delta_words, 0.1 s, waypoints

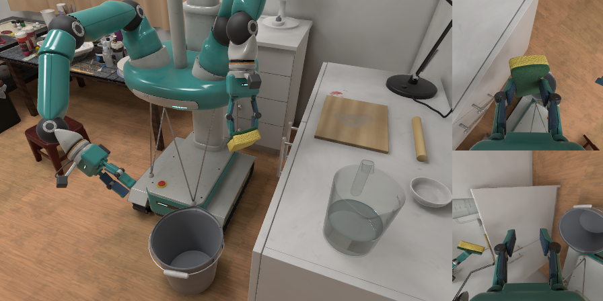R -263 584 564, 76 57 -31, -53 82 22, 46. L 43 437 621, 3 92 -40, -98 -5 -17, 46. Camera 1254, 0 63 78, 100 0 0

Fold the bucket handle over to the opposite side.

R up 1 L right 0 tipaway 0 close 1
